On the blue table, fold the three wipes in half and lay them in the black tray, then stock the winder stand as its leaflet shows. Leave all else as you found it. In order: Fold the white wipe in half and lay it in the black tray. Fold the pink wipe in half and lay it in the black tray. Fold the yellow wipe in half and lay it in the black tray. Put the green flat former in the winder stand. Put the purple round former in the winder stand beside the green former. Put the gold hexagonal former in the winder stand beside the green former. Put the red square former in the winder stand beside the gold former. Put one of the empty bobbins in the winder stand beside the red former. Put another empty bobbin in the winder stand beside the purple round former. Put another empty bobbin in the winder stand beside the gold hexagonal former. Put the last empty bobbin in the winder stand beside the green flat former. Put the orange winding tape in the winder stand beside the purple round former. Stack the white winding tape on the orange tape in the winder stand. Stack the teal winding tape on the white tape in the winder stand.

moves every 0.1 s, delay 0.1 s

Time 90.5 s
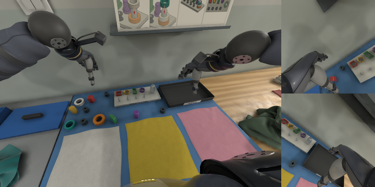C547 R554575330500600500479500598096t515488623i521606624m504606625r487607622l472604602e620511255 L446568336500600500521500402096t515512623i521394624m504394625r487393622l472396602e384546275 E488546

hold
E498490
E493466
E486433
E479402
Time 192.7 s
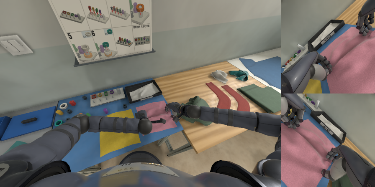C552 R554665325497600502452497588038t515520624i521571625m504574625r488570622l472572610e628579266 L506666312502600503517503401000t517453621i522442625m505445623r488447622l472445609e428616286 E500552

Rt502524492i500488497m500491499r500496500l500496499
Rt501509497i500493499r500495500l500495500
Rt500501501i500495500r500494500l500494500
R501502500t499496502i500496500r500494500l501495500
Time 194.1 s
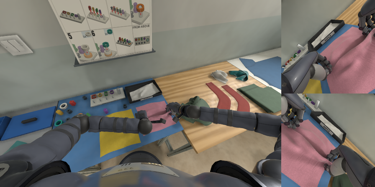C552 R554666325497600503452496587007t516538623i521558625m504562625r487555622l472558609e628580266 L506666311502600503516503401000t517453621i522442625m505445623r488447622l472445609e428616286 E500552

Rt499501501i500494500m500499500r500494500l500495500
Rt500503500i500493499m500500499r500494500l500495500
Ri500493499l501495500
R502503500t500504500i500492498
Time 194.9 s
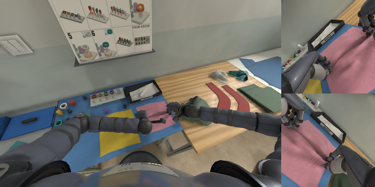C552 R554665325497600503452496588003t515540625i522554626m504561625r488547622l473548609e628579266 L506666312502600503516503401000t517453621i522442625m505445623r488447622l472445609e428616286 E500552

Rt504532484i497477490m500491497r500501500
hold
hold
R502502500l500499500
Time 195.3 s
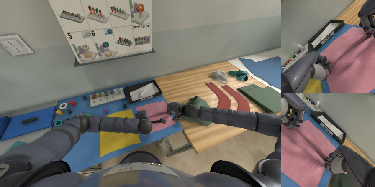C552 R554665325497600502452496588000t515541625i522553626m504557624r488548622l473551609e628579266 L506666312502600503517503401000t517453621i522442625m505445623r488447622l472445609e428616286 E500552

Rt504531484
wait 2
R501499501 L501503499
R501495501 L501499499498501501500
R500491501499500500500 L501494499
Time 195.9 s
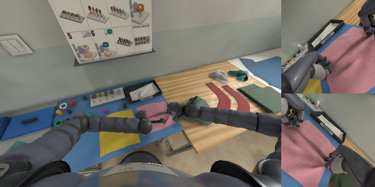C552 R554665325497600502452497588000t512543624i522552626m504557624r488548622l473550609e628579266 L506665311502600502516502401000t517453621i523442625m505445623r488447622l472445609e428616286 E500552

R500488501 L500488499l500501500
R499486501499499500500 L500485500t502486492m500504498r500501500
R499486501 L499486501499500501500
R499487502 L500486501
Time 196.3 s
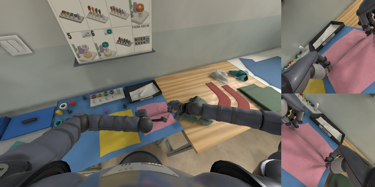C552 R554659325497600501451498587000t512544623i522552626m504557624r488548622l473550609e628576266 L506660311501600501516501401000t516447619i523444625m504446623r488447622l472446609e428615287 E500552

R499487502 L500486501
R499487501 L500486500501500500500e501494506
R499486501 L500486500
R499486501501500500500 L500486500
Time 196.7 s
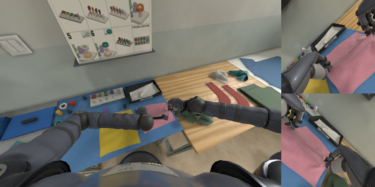C552 R553654326497600501451498587000t512544623i522552626m504557624r488548622l473550609e629573265 L506654311501600501516501401000t516447619i523444625m504446623r488448622l472446609e428613289 E500552

R499487502 L499486500501500501500
R500487502 L500486501
R499487502501500500500 L500486501
R499487502 L499486501501500500500
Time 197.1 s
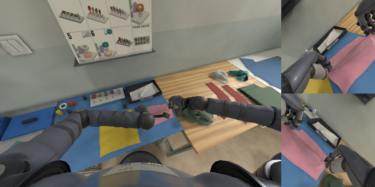C552 R553647326497600502451497587000t512544623i522552626m504557624r488548622l473550609e630571264 L506647311500600502516502401000t516447619i523444625m504446623r488448622l472446609e429611291 E500552

R499487502 L499487501
R498487503501500501500 L499487502
R498487504 L499487503501500501500
R498487504 L499487503
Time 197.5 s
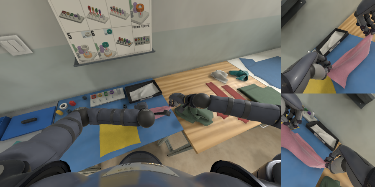C552 R552642328496600504451495587000t511544623i522551626m504557624r488548622l473550609e631569264 L505641312500600504516504401000t516447619i523444625m504446623r488448622l472446609e430610292 E500552

R498488505501500500500 L498487504e499492507
R497488506 L497488505501500500500
R496488507501500500500 L497488506
R496488508501500501500e498494506 L497488507501500500500
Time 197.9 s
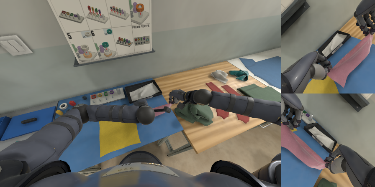C552 R551636330496600505451494587000t511544623i522551626m504557624r488548622l473550609e631567265 L504636314499600505515505401000t516447619i523444625m504446623r488448622l472446609e430607295 E500552

R497489508501500501500 L497488507501500501500
R497490507501500500500 L497489506501500501500
R497491506501500500500 L498490505
R498493504 L498493504501500500500e497492505
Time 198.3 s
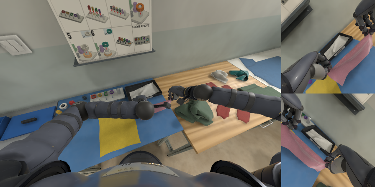C552 R550631334495600506451492587000t511544623i522551626m504557624r488548622l473550609e630565267 L503630317499600507515507401000t516447619i523444625m504446623r488448622l472446609e430604297 E500552

R498495503 L498496503e497492505
L499498501
hold
hold
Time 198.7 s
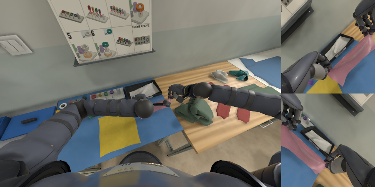C552 R549629335495600506451492587000t511544623i522551626m504557624r488548622l473550609e630565268 L502629318499600507515507401000t516447619i523444625m504446623r488448622l472446609e429602298 E500552

hold
L500500500
R500500499
hold
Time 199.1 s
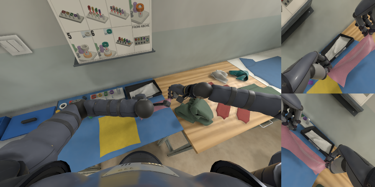C552 R549629335495600506451492587000t511544623i522551626m504557624r488548622l473550609e629565268 L502629318499600507515507401000t516447619i523444625m504446623r488448622l472446609e429602298 E500552

hold
hold
hold
hold
R497498505 L497499506
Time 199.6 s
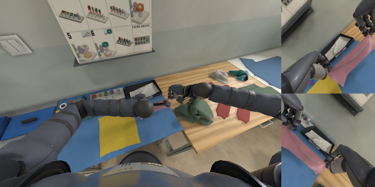C552 R549629334495600506451492587000t511544623i522551626m504557624r488548622l473550609e630565268 L502629318499600507515507401000t516447619i523444625m504446623r488448622l472446609e429602298 E500552

R494497512 L494499512
R491497519 L492499519
R490497523 L490499523499500499500
R489496524 L488498525
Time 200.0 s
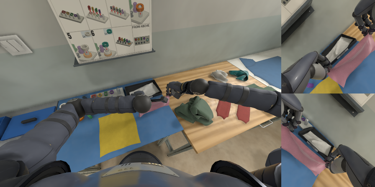C552 R546628341495600506451492587000t511544623i522551626m504557624r488548622l473550609e627565272 L500628325499600507515507401000t516447619i523444625m504446623r488448622l472446609e426600299 E500552

R489496524499500499500 L489498524
R490496524 L489498524e488490502
R490496524 L490498524500500499500
R489497524500501500500 L489499524
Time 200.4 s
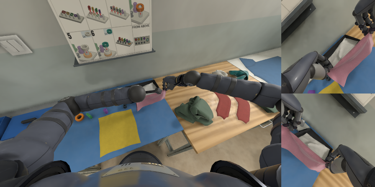C552 R542627352496600505451494587000t511544623i522551626m504557624r488548622l473550609e621565281 L495628336499600506516506401000t516447619i523444625m504446623r488448622l472446609e421597299 E500552

R489497524 L489500524499500499500
R490499524500500500500e483498518 L490501524
R491502523e483498517 L491502523
R492504522 L492505521
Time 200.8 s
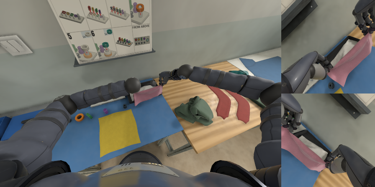C552 R537627362496600504451494587000t511544623i522551626m504557624r488548622l473550609e614565289 L491628346501600505516505401000t516447619i523444625m504446623r488448622l472446609e417595299 E500552

R493505519 L493506519
R495505514 L495504514
R497503509 L496502509
R499501504 L498501504
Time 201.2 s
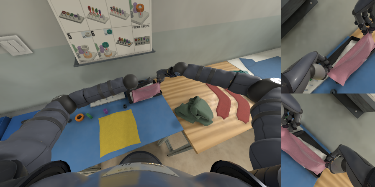C553 R534629370496600504451494587000t511544623i522551626m504557624r488548622l473550609e608566294 L488631354501600505515505401000t516447619i523444625m504446623r488448622l472446609e416594299 E500552

hold
hold
hold
hold
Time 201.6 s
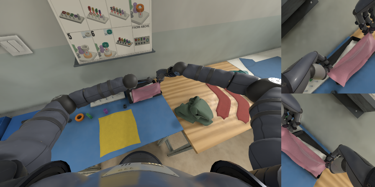C552 R534629371496600505451494587000t511544623i522551626m504557624r488548622l473550609e607566295 L488631354501600505516505401000t516447619i523444625m504446623r488448622l472446609e415594299 E500552

R499502501 L499502501
R499505502 L499505503
R499508503499500499500 L498508505
R498509504 L498510505499500500500
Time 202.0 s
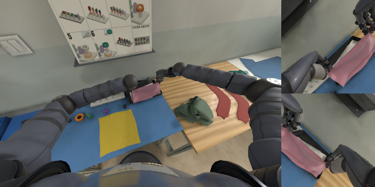C552 R534631371496600504452494587000t511544623i522551626m504557624r488548622l473550609e607567295 L487632355501600505516505401000t516447619i523444625m504446623r488448622l472446609e415594299 E500552

R498510505 L498510505
R498510504 L498510506
R498511503 L498510506
R499511504 L497510505e499500500
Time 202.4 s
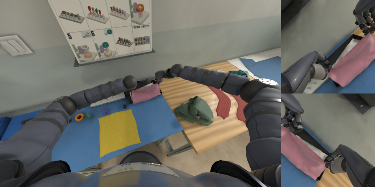C552 R533635373497600504451495587000t511544623i522551626m504557624r488548622l473550609e604569297 L486637358501600504515504401000t516447619i523444625m504446623r488448622l472446609e416596298 E500552

R499511504 L497509505499500499500
R499511503 L497509506
R499511503 L498509506
R499510503 L499509506499500500500
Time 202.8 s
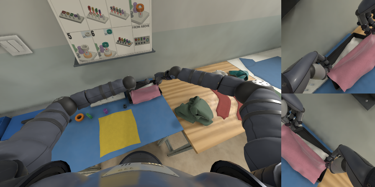C552 R533640375497600504452495587000t511544623i522551626m504557624r488548622l473550609e602571298 L485641360501600503516503401000t516447619i523444625m504446623r488448622l472446609e416596298 E500552

R499510504e495501503 L498509506
R498510505 L497508506
R497509507 L497508507
R497509507 L497508508
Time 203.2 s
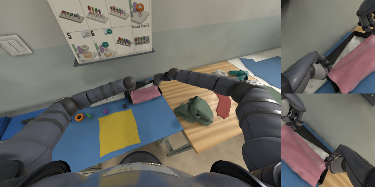C552 R532644377497600504451495587000t511544623i522551626m504557624r488548622l473550609e599573299 L484645363501600502515502401000t516447619i523444625m504446623r488448622l472446609e416597298 E500552

R497508508 L497508508
R497508508 L497507508499500499500
R498508508 L498507507
R497508508 L498507507
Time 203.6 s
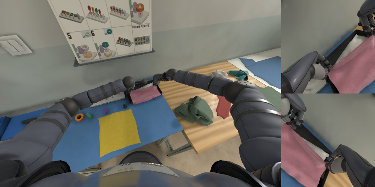C552 R531648380497600504451495587000t511544623i522551626m504557624r488548622l473550609e595575301 L483648367502600501516501401000t516447619i523444625m504446623r488448622l472446609e417597298 E500552

R498507507 L497507507
R497506506 L498506506
R498505505 L498505505
R499503503 L499503503
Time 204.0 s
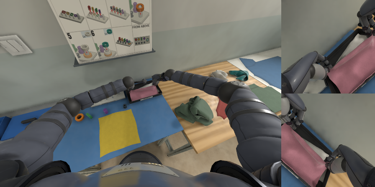C552 R530651384497600504451495587000t511544623i522551626m504557624r488548622l473550609e592577303 L482651370502600501515501401000t516447619i523444625m504446623r488448622l472446609e418598298 E500552

R500501501 L499502501
R500500500
hold
hold
R499501503 L499501502
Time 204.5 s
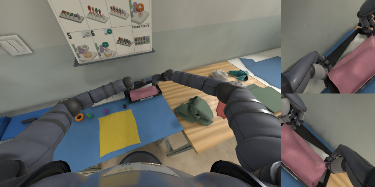C552 R529652384497600504451495587000t511544623i522551626m504557624r488548622l473550609e590578303 L482652371502600501516501401000t516447619i523444625m504446623r488448622l472446609e419598298 E500552

R498503505 L498502505499500500500
R498505508 L497504508
R497506510501500501500 L497505510
R496506510 L496506510
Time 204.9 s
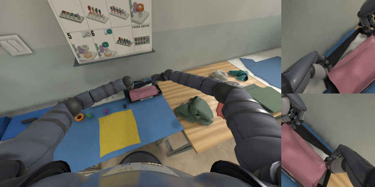C552 R529653386497600504451495587000t511544623i522551626m504557624r488548622l473550609e588579304 L481653373502600500516500401000t516447619i523444625m504446623r488448622l472446609e420598298 E500552

R496506510 L496506510500499500500
R497505510501500500500 L496505510
R497505511 L497505510e504496504
R497506511501500501500 L497505510
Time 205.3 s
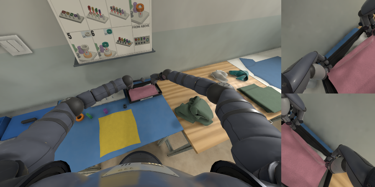C552 R527656391496600505451494587000t511544623i522551626m504557624r488548622l473550609e582582305 L479656377502600500516499401000t516447619i523444625m504446623r488448622l472446609e422598299 E500552

R496506510 L497504510
R496505510502500500500 L496504509
R497503509 L497504508
R498503506 L498503505
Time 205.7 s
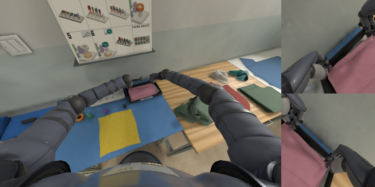C552 R526658396495600506451492587000t511544623i522551626m504557624r488548622l473550609e575584306 L478658382502600500516499401000t516447619i523444625m504446623r488448622l472446609e424597300 E500552

R498502504 L499502503
L499501502
R500500500
hold
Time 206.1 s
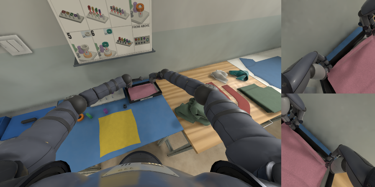C552 R525659398495600507451492587000t511544623i522551626m504557624r488548622l473550609e571586307 L477659383502600500516499401000t516447619i523444625m504446623r488448622l472446609e425597301 E500552

hold
Rt507528486
Rt506521490i498485493m501497498r500502500l499503500 Lt502492496i497512495m500502499r500498500l500498500
Rt505504497i499500499m500502500r499510501l499509501 Lt500507502i498503498m500496501r500492500l500494500
Rt504488501i498511500m500506501r500513500l499516501 Lt500521505i500494500m500491502r500493499l500490500
Rt503484502i495514500m500506501l500513500 Lt501524505i500491500m500490502r500492500l500493500
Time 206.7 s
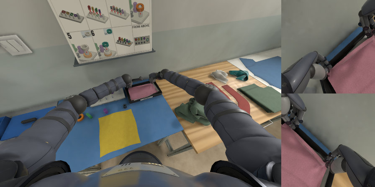C552 R525659398495600507451492587000t512545622i526550625m504559624r487551622l472553610e572586307 L477659383502600500516500401000t514448619i522444625m504446623r488446621l472444609e425597301 E500552

Rt504482503i497515500m500505501r501507499l501507499 Lt501520505i500492501r500493500l500493500
Rt501491501i499507500r500505500l501504499 Li499496501
Rt500498500i500502500 Lt500502501l500497500
Rr500502500
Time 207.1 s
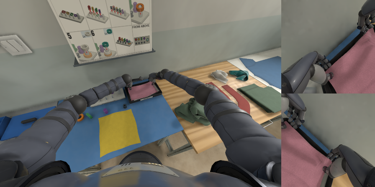C552 R525659398495600507451492587022t515528625i521566626m504564625r488563622l472565609e572586307 L477659383502600500516500401020t515471624i522436625m504436625r488436621l472435609e425597301 E500552

hold
Ri500499500
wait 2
R500494500t500493500i500507500m500507500r500507500l500507500 L500494500t500506500i500494500m500494501r500494500l500494500
R500488499t500490500i500510500m500510500r500510500l500510500 L500487499t500510500i500490500m500490501r500490500l500490500
R500483498e512486502 L501482498m500491500
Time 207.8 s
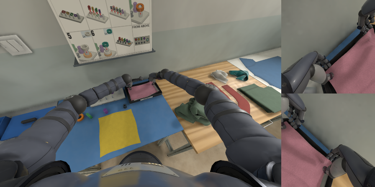C552 R525658398495600507451492587023t515528624i521565625m504566626r488566622l472568609e572585307 L477658383502600500516500401022t515471625i521435626m504435625r488434621l472433609e425596301 E500552

R501480496 L502480496
R502480493 L502481492
R504484488 L502484487501500500500
R505486484 L504486483502500501500
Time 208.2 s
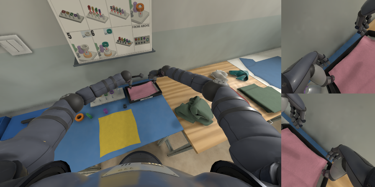C552 R525650396495600507451491587040t515519624i521574625m504575626r488575622l472577609e579579307 L478650381502600500516500401040t515480625i521426626m504426625r488425621l472424609e422594301 E500552

R505488482 L505489480
R505490480 L506490479501501501500
R506490480 L505491479502501501500e490499496
R506491480 L506491478502500500500e492499497
